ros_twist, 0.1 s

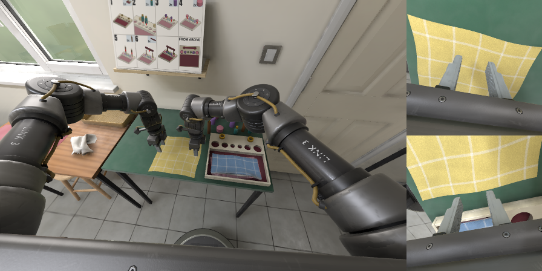R 544 59 850, 0 0 -100, 100 -10 0, 40. L 565 258 841, -1 0 -100, 99 -11 -1, 40. Base. Head 3 49. Camera 129 4 1444, 66 3 -75, 5 -100 0

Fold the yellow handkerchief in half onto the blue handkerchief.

right_twist: {linear: {x: -0.005, y: 0.006, z: -0.010}, angular: {x: 0.00, y: 0.00, z: 0.00}}
right_gripper: {position: 0.040}
left_twist: {linear: {x: 0.011, y: 0.013, z: 0.000}, angular: {x: 0.00, y: 0.00, z: 0.00}}
left_gripper: {position: 0.040}
cmd_vel: {linear: {x: 0.000, y: 0.000}, angular: {z: 0.00}}
head: {pan: 0.00, tilt: 0.00}
